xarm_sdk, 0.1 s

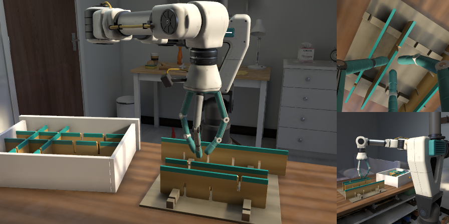R 602 22 106, 0 0 -100, -100 4 0, 19, tips 0 -16 199, 14 8 199, -14 8 199. Camera 1285 118 409, -93 -24 -29, -25 97 0
arm.set_servo_cartesian([601.6, 21.7, 105.8, 180.0, -0.2, -92.1])
arm.set_gripper_position(93)
arm.move_thumb(0.0, -16.0, 199.2)
arm.move_index(14.0, 7.9, 199.4)
arm.move_middle(-13.8, 7.9, 199.2)

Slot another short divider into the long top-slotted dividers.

arm.set_servo_cartesian([601.7, 21.6, 87.7, 180.4, -0.1, -92.0])
arm.set_gripper_position(94)
arm.move_thumb(0.0, -15.4, 199.9)
arm.move_index(13.9, 7.7, 199.3)
arm.move_middle(-13.7, 7.8, 199.1)
